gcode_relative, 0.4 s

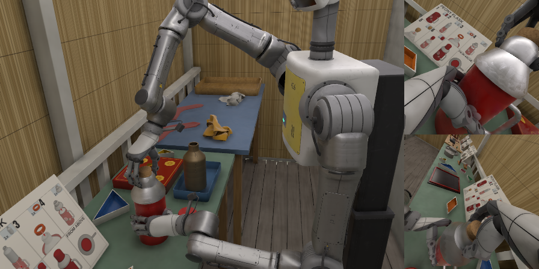R 581 13 236, 0 -2 -100, 67 74 -2, 54, tips 12 13 134, 26 83 135, 7 84 135, -11 47 60. L 580 9 91, 43 -85 -31, -89 -45 0, 101, tips 9 10 132, 24 -110 135, 6 -104 135, -11 -104 131. Base. Camera 366 926 773, 3 -92 -39, -100 -1 -4

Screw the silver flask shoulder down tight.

T1 G91 G1 X-1.1 Y-0.4 Z7.5 A0.0 B0.0 C0.0 S39.6
T2 G91 G1 X0.4 Y0.2 Z-0.3 A0.0 B0.0 C0.0 S86.1
T2 M100 (middle) -0.4 -0.4 1.1
